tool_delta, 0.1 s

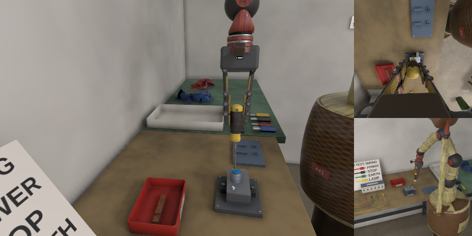R 150 217 556, -3 99 -16, 98 0 -22, 31. Camera 412, -2 36 93, 100 4 0

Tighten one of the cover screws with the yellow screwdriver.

R499500500501498500470
